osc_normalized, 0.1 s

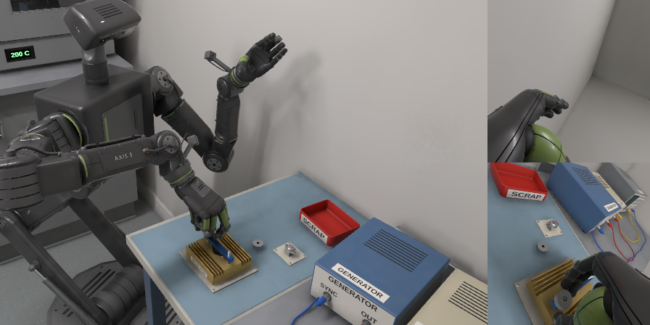R 457 -160 70, 0 0 -100, 100 5 0, 33, tips 15 23 124, 24 71 126, 7 71 125, -10 40 66, -21 39 59. L 418 143 393, 45 -83 33, -49 -53 -69, 96, tips 15 12 123, 21 -106 124, 4 -106 125, -13 -107 122, -28 -104 102. Base. Camera 861 -874 756, -35 78 -52, 90 44 5

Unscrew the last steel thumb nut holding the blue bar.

[0.002, 0.006, 0.001, -0.001, -0.001, -0.332, 0.31, 0.000, 0.000, 0.000, 0.000, 0.000, 0.000, 0.000, 0.000, 0.000, 0.000, 0.000, 0.000, 0.000, 0.000, 0.000, 0.002, 0.002, -0.001, 0.000, 0.000, 0.000, -1.00, 0.000, 0.000, 0.000, 0.000, 0.000, 0.000, 0.000, 0.000, 0.000, 0.000, 0.000, 0.000, 0.000, 0.000, 0.000, 0.000, 0.000, 0.000]
